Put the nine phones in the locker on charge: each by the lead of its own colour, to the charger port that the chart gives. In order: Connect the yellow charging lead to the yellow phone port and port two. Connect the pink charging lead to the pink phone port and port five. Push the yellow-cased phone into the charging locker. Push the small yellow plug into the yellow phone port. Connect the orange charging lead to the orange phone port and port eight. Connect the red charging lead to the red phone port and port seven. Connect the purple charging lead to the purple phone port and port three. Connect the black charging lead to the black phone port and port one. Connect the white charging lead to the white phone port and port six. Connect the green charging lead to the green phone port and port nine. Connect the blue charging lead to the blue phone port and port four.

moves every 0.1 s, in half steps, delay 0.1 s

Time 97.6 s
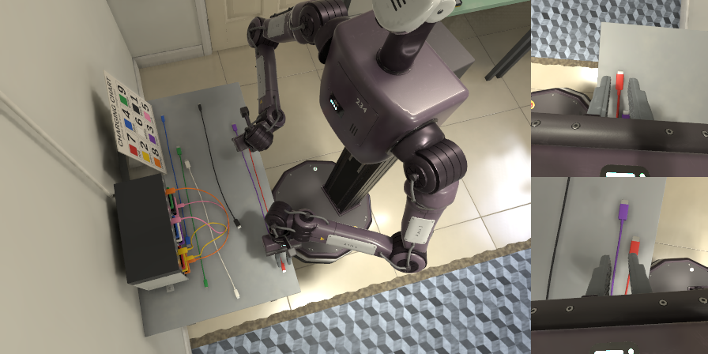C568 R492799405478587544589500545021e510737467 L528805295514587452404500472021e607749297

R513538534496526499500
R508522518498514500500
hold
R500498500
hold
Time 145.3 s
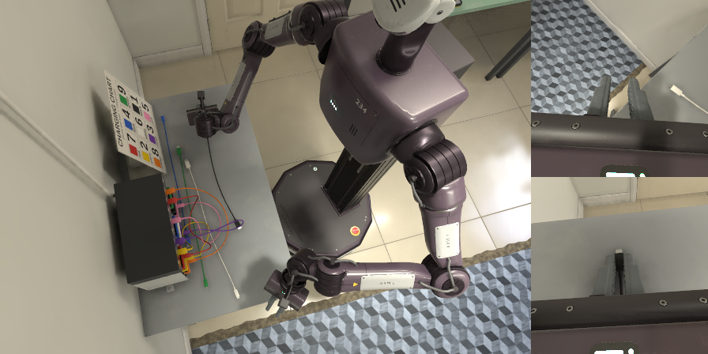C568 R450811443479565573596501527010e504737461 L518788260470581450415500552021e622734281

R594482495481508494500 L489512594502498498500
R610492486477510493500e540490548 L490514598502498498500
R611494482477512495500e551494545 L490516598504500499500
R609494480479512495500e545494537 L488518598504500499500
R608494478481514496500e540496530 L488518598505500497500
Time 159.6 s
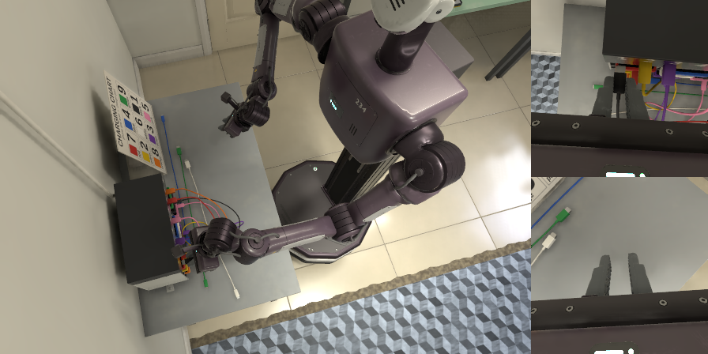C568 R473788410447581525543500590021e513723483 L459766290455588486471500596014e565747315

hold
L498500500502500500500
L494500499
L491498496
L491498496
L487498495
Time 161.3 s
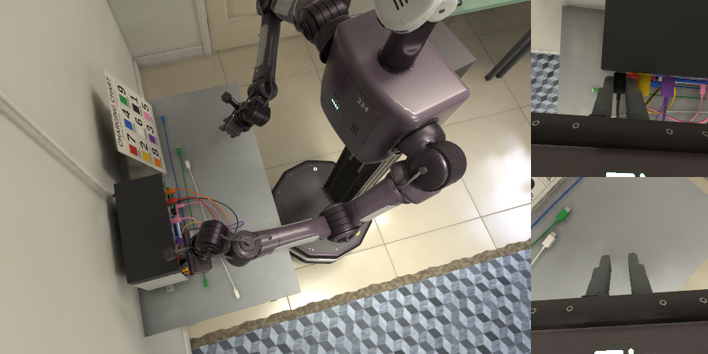C568 R473787410447581525543500590021e513723483 L455766289457590488472500596014e560744314

L482500496
L481500494
L479498493
hold
hold
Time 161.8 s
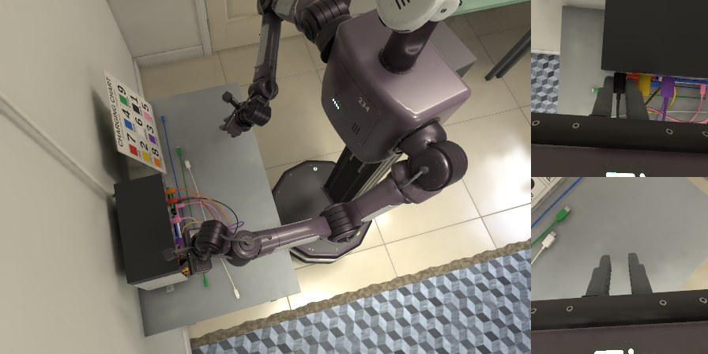C568 R474787410447581525543500590021e513723483 L455766289458590487472500596014e559743314

L493498496
L502498498498500508510
L504498501499500506507
L504498501
hold
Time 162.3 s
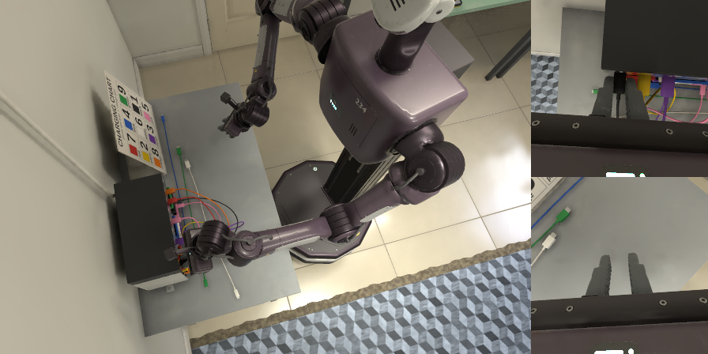C568 R472788410447581525543500590021e513723483 L455767289456589487472500596014e561745314

hold
hold
hold
hold
hold
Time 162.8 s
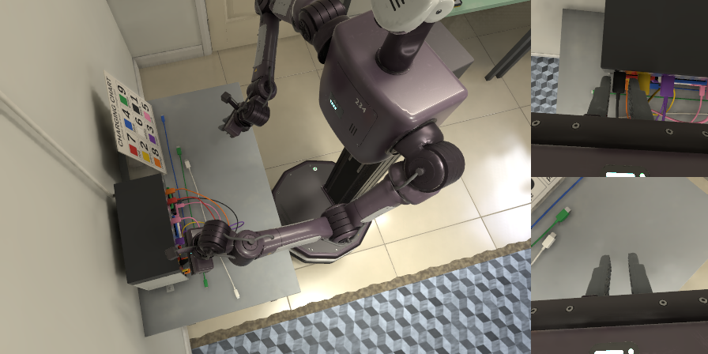C568 R473788410447581525543500590021e513722484 L455767289455588487471500596021e562745314

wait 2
R482508481500512498500 L521482505
R458518462499524496500 L543468510
R446522449495530495500 L566472517499500506500
R443524446495534495500 L583484523497500512500
R441524445495534495500 L597492526496500516500
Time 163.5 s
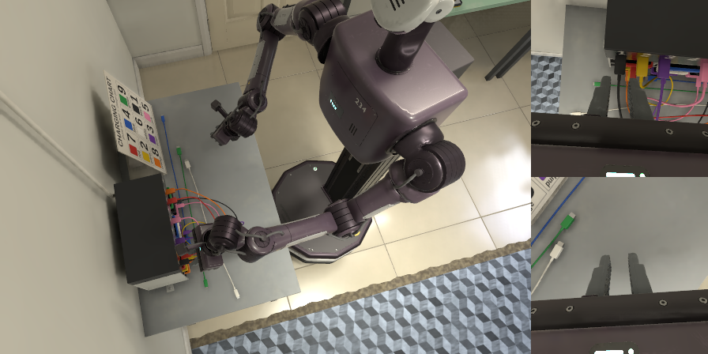C568 R463792402456583533559500581021e514740467 L466761292452586486471500596021e572752322

R439526445493534494500 L599498525494500515500
R438530447493534496500 L597510522495496513500
R440534447495534497500 L596522520495492511500e632508463
R449536453495528497500 L587536516498488510500e640488417
R458536462494522499500 L575548513498486508500e635460385
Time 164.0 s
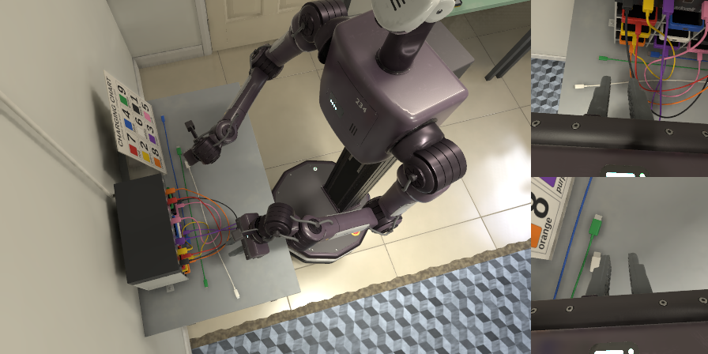C568 R448800388471587540580499560021e510747444 L489763298442579480468500595021e599757322

R474526478496516501500 L567560513499484504500e610436369
R489510493 L565566513500480502500e567416361
L560566508500480502500
L552560504500482502500
L538544503500486500500
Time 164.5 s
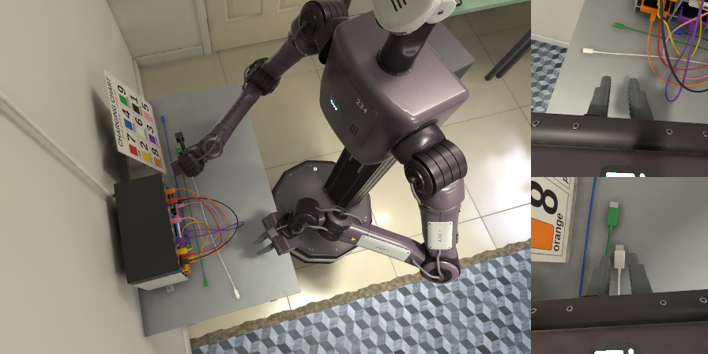C568 R442806382477588541587500549021e507748433 L507779301443577470453500588021e623738287

L520520503
L505504503500498500500
hold
hold
hold
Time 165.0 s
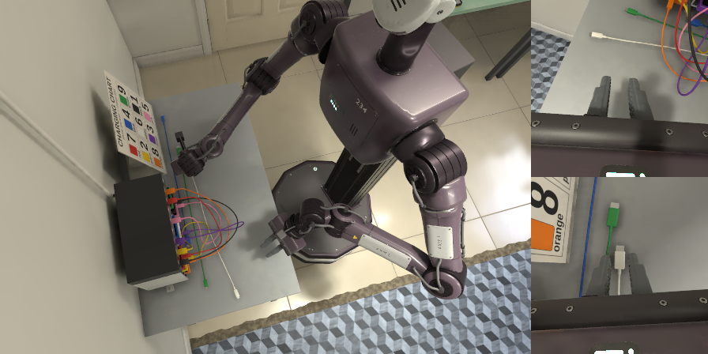C568 R441806383476588541587500550021e507748433 L512785301445577467448500585021e622733280

hold
R500498502 L501500506
R499498504
hold
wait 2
R502518500500496500500
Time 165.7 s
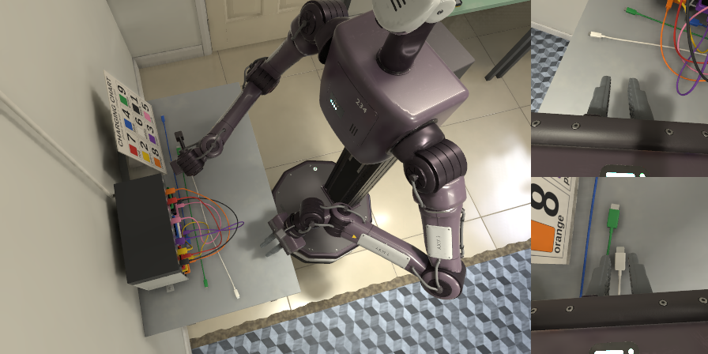C568 R441806383476588541587500550021e507748433 L512785301445577467448500585021e621733280

R502536500500492498500
R502536500
R502524500
R502512500
R502504500
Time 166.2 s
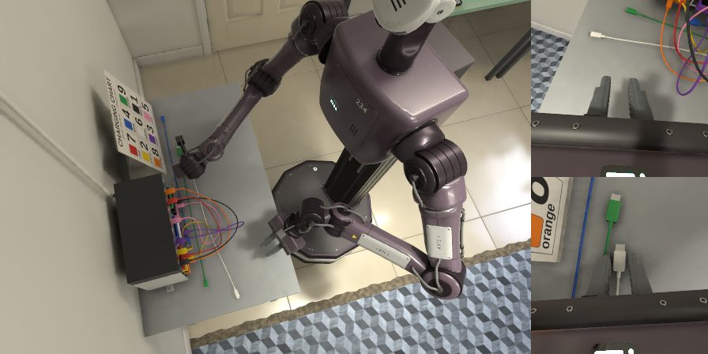C568 R441813383476588540585499553021e508748431 L512785301445577467448500585021e621733280

R502502500
hold
hold
R502498502500500500479
hold
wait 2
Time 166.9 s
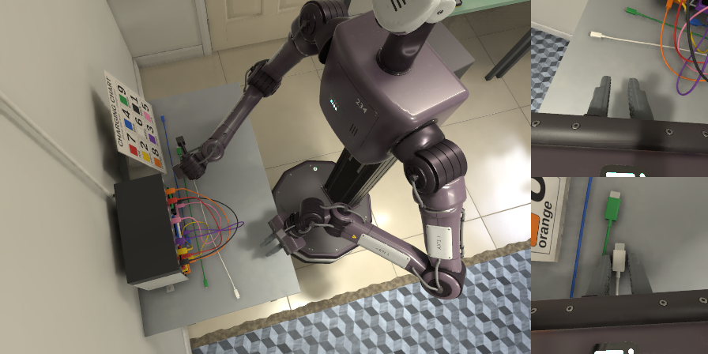C568 R441814383476588540585499553021e508748431 L512785301445577467448500585021e621733280

hold
hold
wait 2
R521476507500502502500 L499502512500496500500
R543456516498504502500 L497508520500492498500
R567464528498512500500 L496510526501488496500
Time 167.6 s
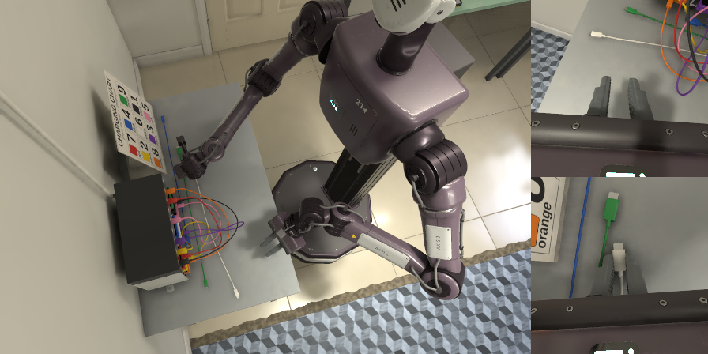C568 R443812383476588540585500552014e509748433 L512785302446577466447500585021e619733279

R588484537500520498500 L497512530503486497500
R598494539500524498500 L497514532503484497500
R599494541500524500500e539504552 L497516532503484497500
R601496544500524500500e539500552 L497514530503484497500
R601496544498522498500 L499514533503484497500
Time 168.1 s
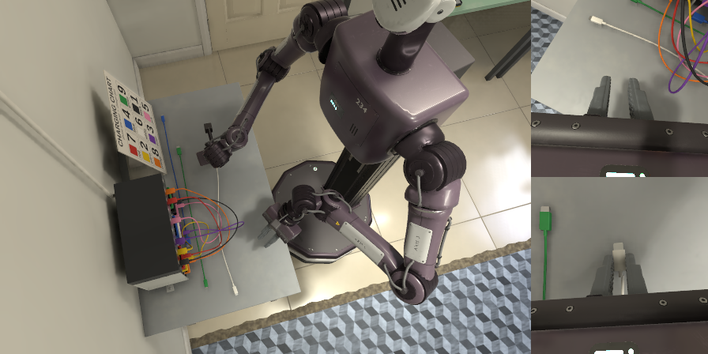C568 R468806393483589543593501535014e519749451 L510790310454579461435500576021e597734276

R599496541498522498500 L497514532503484497500
R599496543498520500500 L497514532503484497500
R599496543498518500500 L499514533503484497500
R596496545498518500500 L499514533503484497500
R596498547500518498500 L497514532505484497500
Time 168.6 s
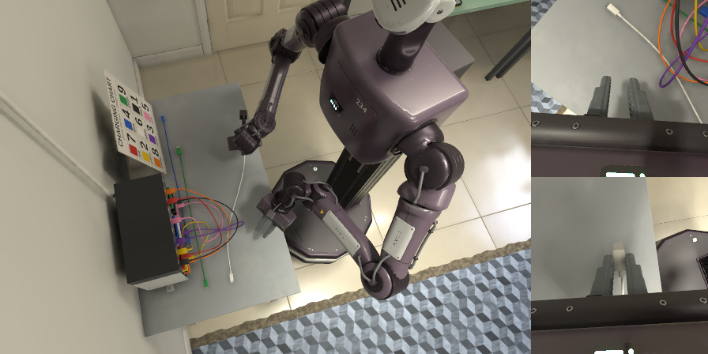C568 R495806405492590543599501517014e528744467 L508794319463582456424500565021e581735280

R593498550500516498500 L495514532505484497500
R588496555498514500500 L495514530503484497500
R584496562498512500500 L493514529503484497500
R577496569500508500500 L489514528505486497500
R573496574500506500500 L487516528505486497500
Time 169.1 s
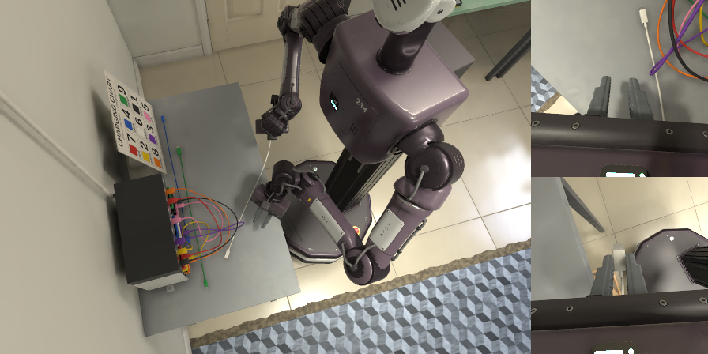C568 R519805421498591542600500503014e533731484 L506798327472584454415500552021e574739289

R568496579500506500500 L484516525504484499500
R561496582 L481514522504486499500
R551496571502502500500 L480510516504488499500
R542496557502502500500 L483506511502492500500
R526496531 L491504504502496500500
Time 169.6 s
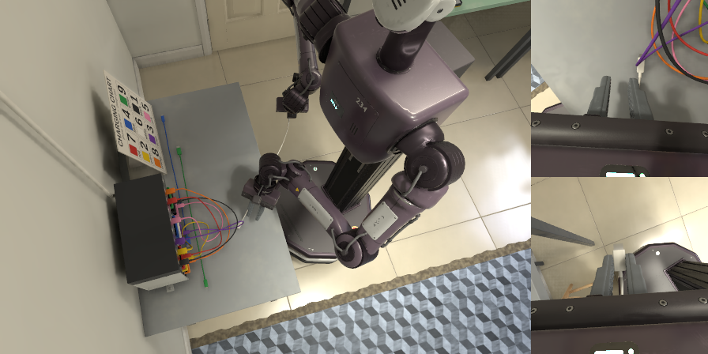C568 R535804442500591542600500500014e533714495 L501802333480586454409500540021e570744299

L498500500
L502498498500500500500
R502500500
R502500500
hold
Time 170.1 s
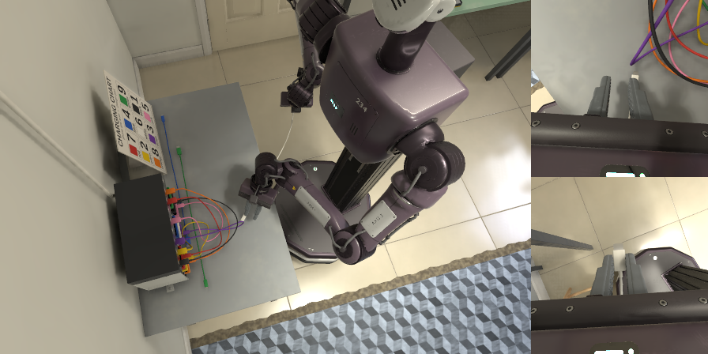C568 R537804445500590543600500500014e533713496 L500803333480587454408500539021e570744300

hold
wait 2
R505500497 L503500497
hold
R502498498
L502498498
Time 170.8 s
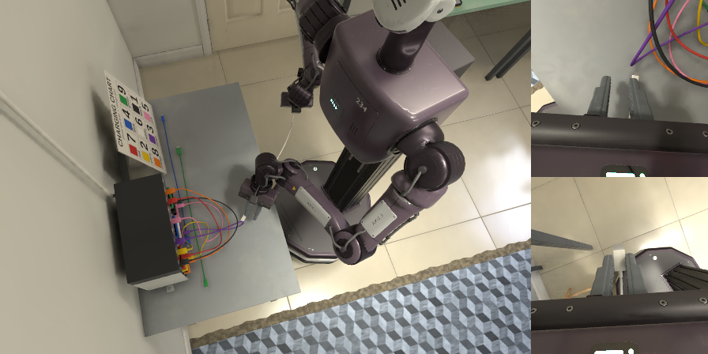C568 R537804445500591543600500500014e533713496 L500803333480587454408500540021e570744300

hold
L498502500495500503500
L493510503486502507500
L487514505479504510500
L485516505475506511500
L485518505475506513500
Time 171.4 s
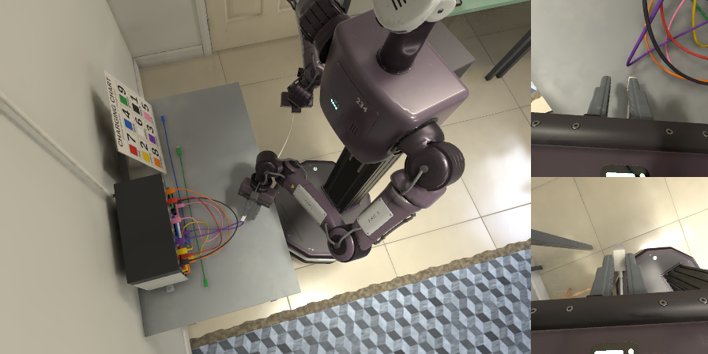C568 R537804445500590543600500500014e533713496 L497805334475579445409500541021e562741302

L485518503475506513500
L487520501481504512500
L493522503488502508500
L500520502493502503500
L502512500498502502500
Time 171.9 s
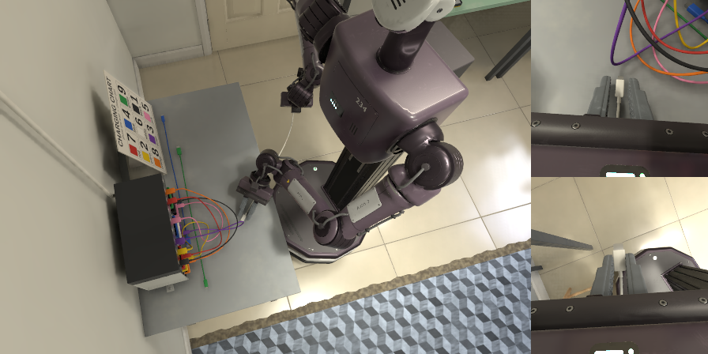C568 R537804445500591543600500500014e532713496 L494811334466565432410500544021e556740309

L502506498
hold
hold
L502498500500500500479
hold
hold
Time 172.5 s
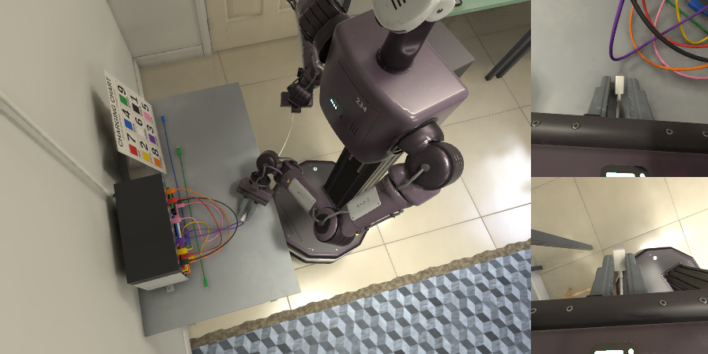C568 R537804445500591543600500500014e532713495 L493813334466564432411500545021e557740310

hold
hold
hold
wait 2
R487496495500492500500 L513482505509500498500
R469492493500482500500 L524464510516500491500
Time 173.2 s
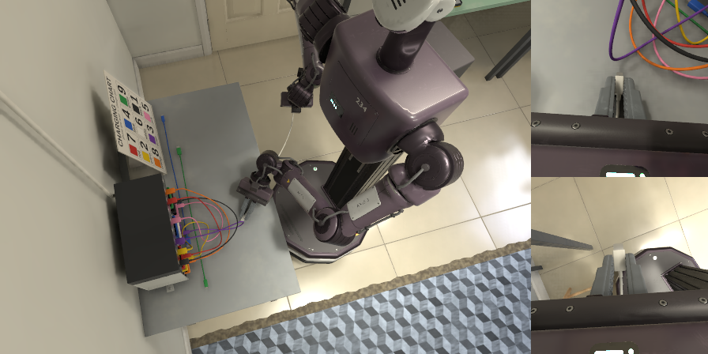C568 R535804444499591542600500502014e532713495 L495811335466566434411500545010e557740308

R457488490500476500500 L528454511519500490500
R451488489500472500500 L528454511519504490500
R449488488500472500500 L523460505512514494500
R449486488500472502500 L517468496500524500500
R450486486500472502500 L512478491495532503500
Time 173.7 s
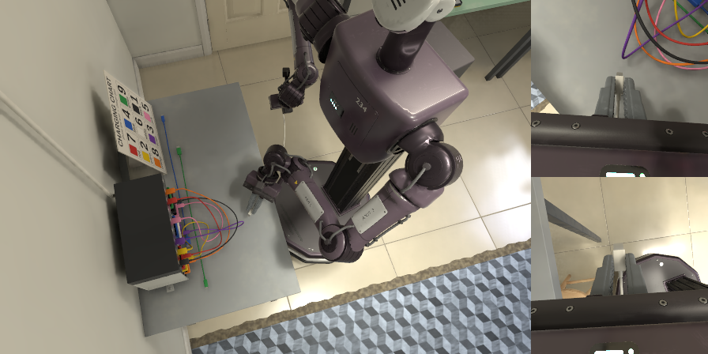C568 R522801441489591541596500527014e528712495 L501800337464576446416500555010e559735296

R450486484500470500500 L509484488493534505500
R453486481500470500500 L509484488492532508500
R454484477500472500500 L509484490492532508500
R455480473500472500500 L509484490492532508500
R456478467500472502500 L507486489494532509500
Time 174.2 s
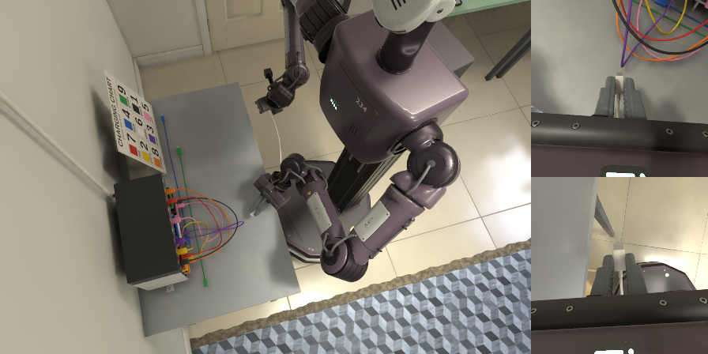C568 R508797436478591536585499553014e526712495 L502796334443569455438500578010e558725285

R457476463500472502500 L495486487494534507500
R458474458500472500500 L478488487496534507500
R461472454500472500500 L447490488499530506500
R460470450500472500500 L421494488499528504500
R461470448500472500500 L411498484500524502500
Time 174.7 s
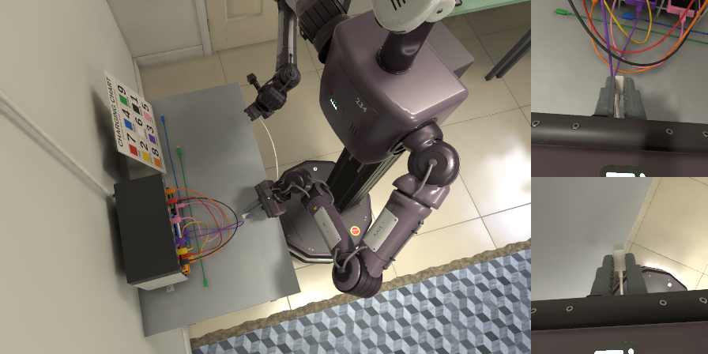C568 R496789424469591529568500574014e525717492 L491793331429564472463500593010e569724276

R461472448500470502500 L410498481500516500500e538528503
R460472450500470502500 L413500478500508500500e509520512
R460470450498472500500 L417500479502504500500e494518519
R462470450498472500500 L421498478502502500500e482514523
R463470448500472500500 L423496478
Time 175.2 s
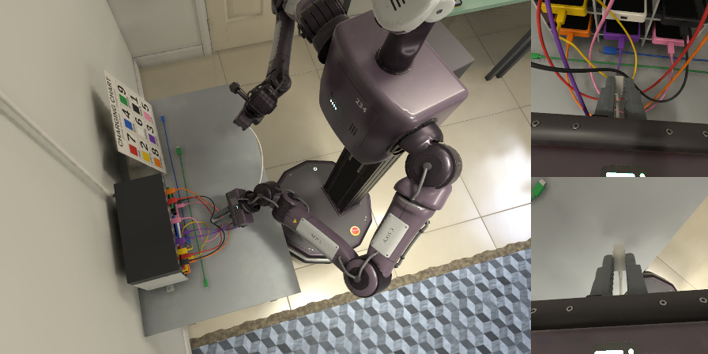C568 R485782409463591519545500589014e526727485 L467794325427564478471500596010e572730280

R463470448500472500500 L433498478500500500500
R464472451500474502500 L442498483
R472478463500478502500 L452498485
R481484475500484500500 L463496490
R493492486 L481496494
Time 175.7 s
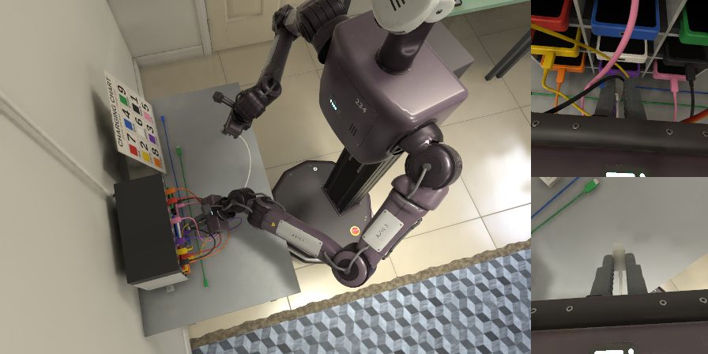C568 R476776398459591510524500597014e528737476 L451794320427564478471500596010e565732286

hold
R502498498500500502500
hold
R504498501
L500498500
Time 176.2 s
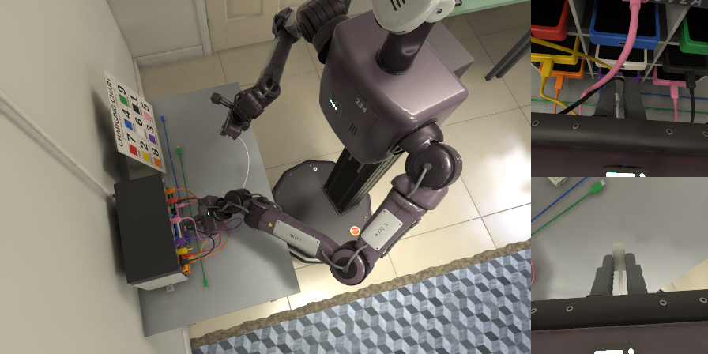C568 R475775397459591510523500597014e527738476 L451793320427564478471500596010e565732286

L496498499
L492496498
L490496498
L489496495
L487496495
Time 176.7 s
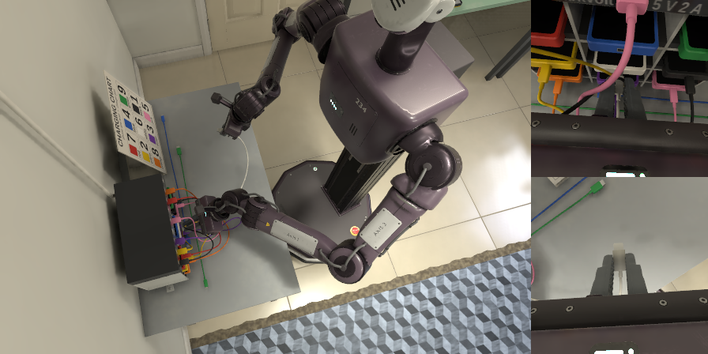C568 R475775398459591510523500597014e527737476 L448793319427565478471500596010e563732287

L485496493
L481496492
L479496491e485492503
hold
L487496495499500504500
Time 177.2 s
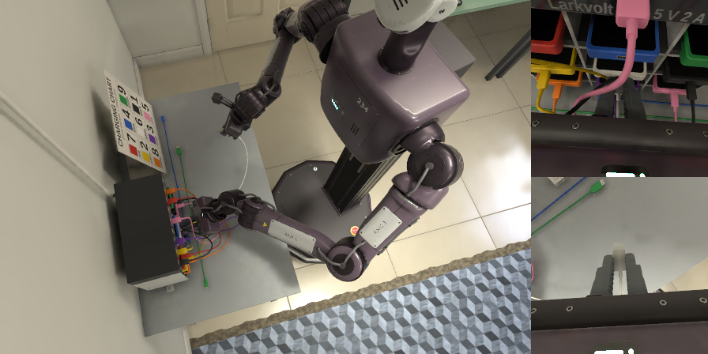C568 R476775397459591510523500597014e527738475 L447793319428565478472500596010e562731288

hold
hold
L495496497
L502498498501500504511
hold
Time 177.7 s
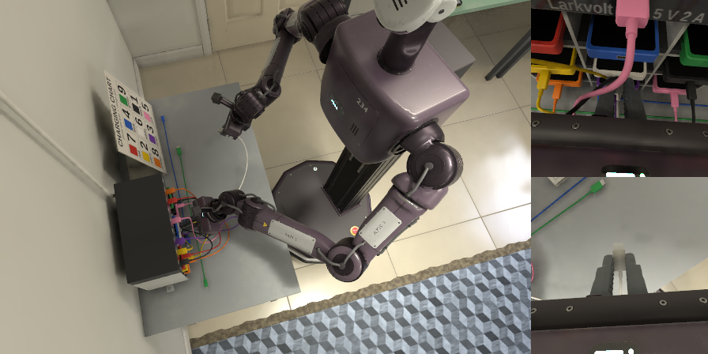C568 R475775397459591510523500597014e527738475 L447793319427565479472500596010e562731287

L502498500500500502500
hold
hold
hold
hold
hold
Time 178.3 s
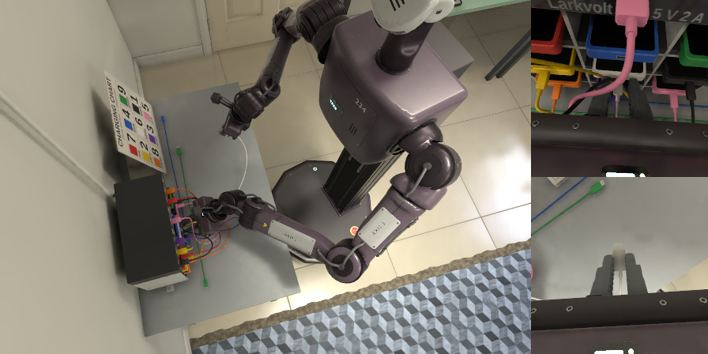C568 R475775398459591510523500597014e527738476 L447793319426564478472500596021e562731287

hold
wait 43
R504490472500494500500 L521484505
R505482444502486500500 L543472510
R504476427502482502500 L564474515
R506474419500480502500 L579480520
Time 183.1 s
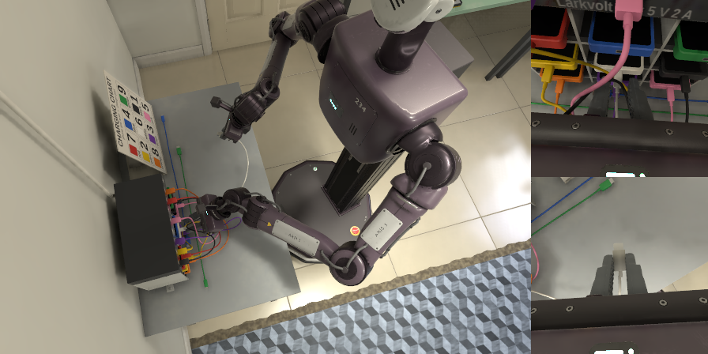C568 R475773390458590508517499599014e521741469 L453790321426564478472500596021e568731283

R507472417500480502500 L593488525e534486467
R505472417500480502500 L600494529e528480465
R501476416500480502500 L600496529e521478470
R498478418500480502500 L599496527e508472473
R492480418498480502500 L602494521500496500500
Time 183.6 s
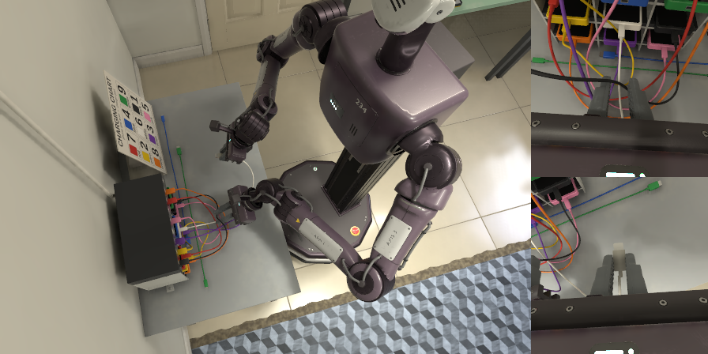C568 R476766367455589500498499600014e513748449 L479787328426564479472500596021e575725274

R488484417498480502500 L603494509500492498500
R484486418500480502500 L593492480501484494500
R478490419500482502500 L581490451502474492500
R473492422498482502500 L561492430502468490500
R467494429498484502500 L539494419504466491500
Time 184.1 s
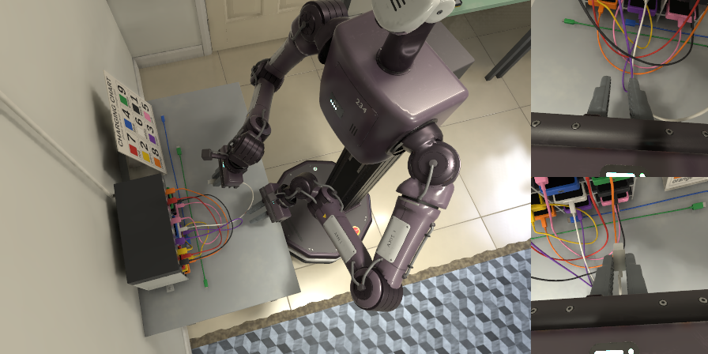C568 R472763346455589492482499598014e510749432 L501785325432567471461499592021e574716269

R462496442500488502500 L527500416504466491500
R455500457500492502500 L519502416504468491500
R451502472498496502500 L514504419506470493500
R451504483 L512504423506470493500
R451506489 L509504424506470493500
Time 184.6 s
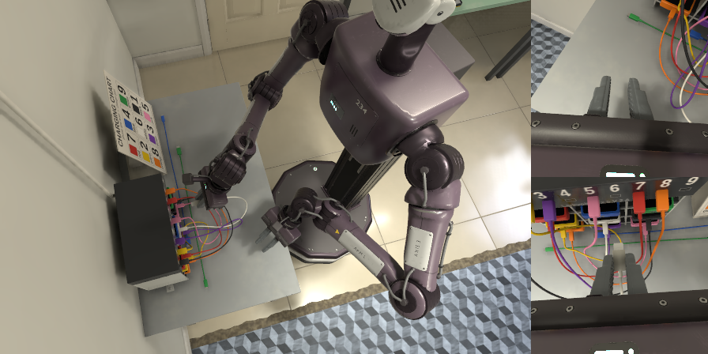C568 R459763330455589487472500596014e509748417 L509786300451575456433499574021e605728271

R457510492 L508504420505470495500
R463512492 L510504420505470495500
R469512493 L510504430505474495500
R478512497 L507502450505482497500
L503498478502490500500
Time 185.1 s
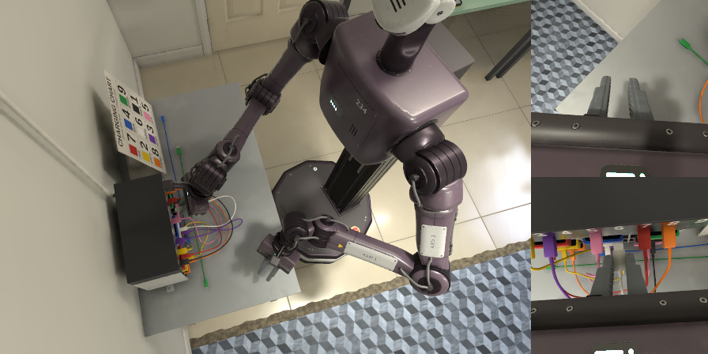C568 R449766327455589487472500596014e507746413 L512788280468581451416500554021e617740286

L501496496
R501498504
hold
hold
hold
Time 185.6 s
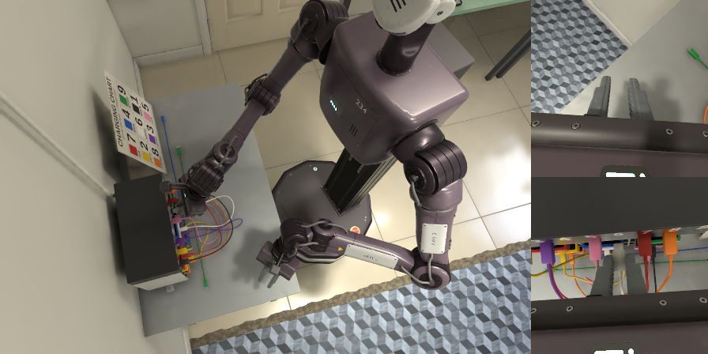C568 R448767327455588487472500596014e507746413 L512787278469581450415500552021e617740286

R499498504 L499498506
R499498506
hold
hold
R498498502
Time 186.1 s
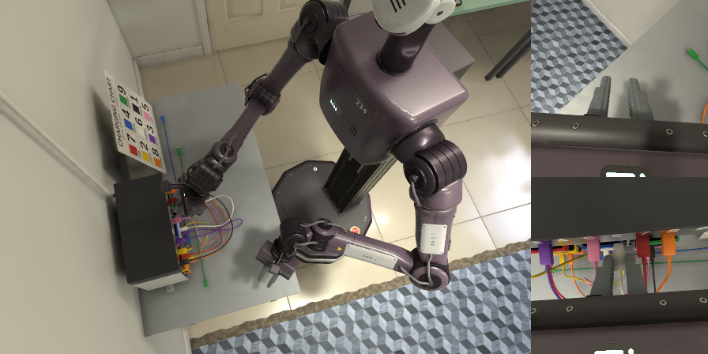C568 R448767327455588487472500596014e507746413 L512787278469581450415500552021e616740286

R494498501
R492498500
R488498497
R484498496
R479498495
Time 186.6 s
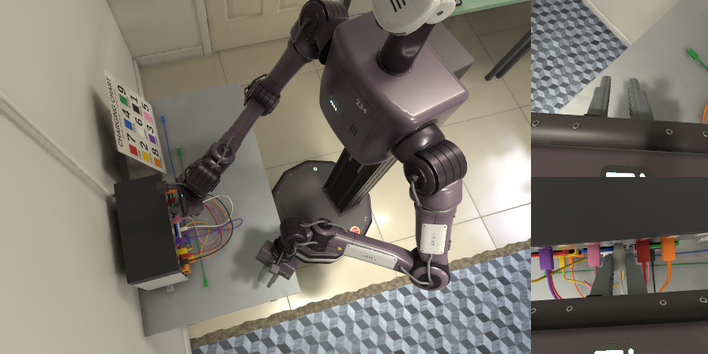C568 R446767327455588487472500596014e507746412 L512787278469581450415499552021e616740286

R476498497
R476498497
hold
hold
hold
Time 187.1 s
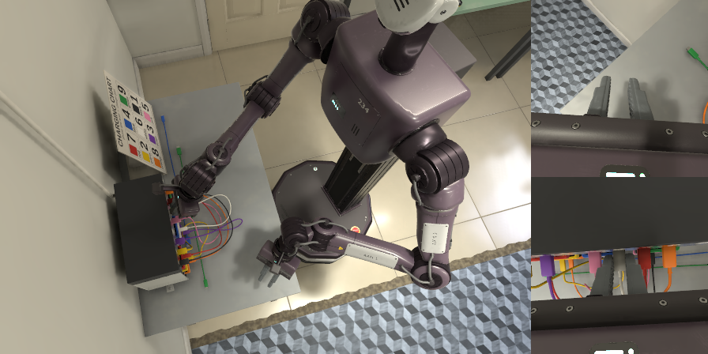C568 R444767326457589488472499596014e506745410 L512787279469581450415499552021e616740286

R492498500
R499498504497500505510
R501498504497498503507
hold
R500498502500500502500 L503498505
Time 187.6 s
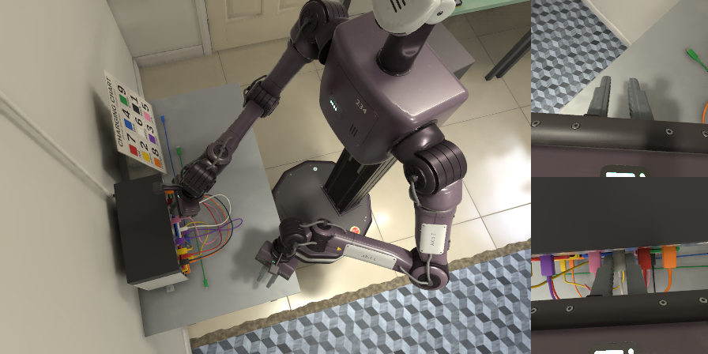C568 R444767326456589486471500596014e507746411 L511787278469581450415499552021e616740286

hold
hold
hold
hold
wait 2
R503498503
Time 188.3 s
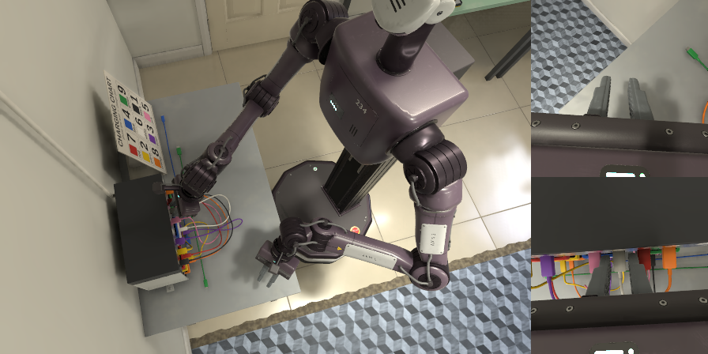C568 R444767326455588487471500596021e506745411 L512787278469581450415499552021e616740286

hold
hold
hold
R521482509
R543466516500500502500
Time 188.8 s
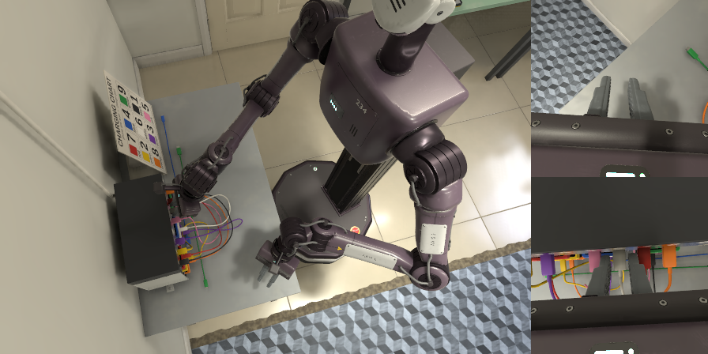C568 R445766326455588487471500596021e506745411 L512788278469581450415500552021e616740286

R569470522498500510500
R588484528497502514500
R597492533494502515500
R597496535494502515500
R587506549497512514500
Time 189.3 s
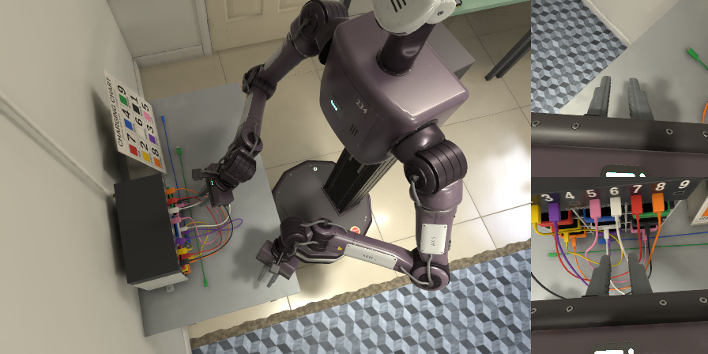C568 R466761333446583484472500596021e504746425 L512787279469581450415499552021e616740286

R574516564498522510504
R543526573500530502500
R515530577500536498500
R501532576501538496500
R495532575499536494500 L502498502
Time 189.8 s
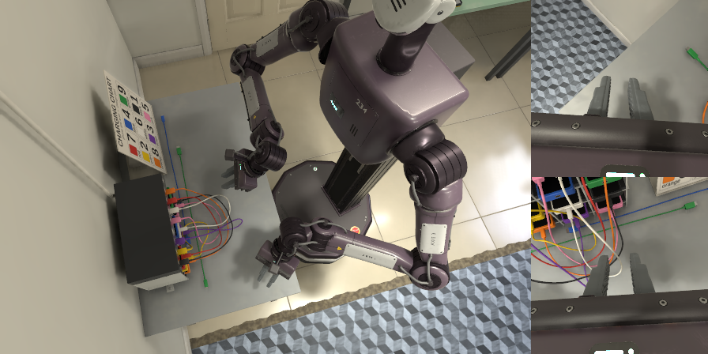C568 R479767353440580500500500600025e494738441 L512787278469581450415500552021e616740286

R495534575499536494500
R496534573499538494500
R494534570499538494500
R491538568499536496500
R489542567499536496500
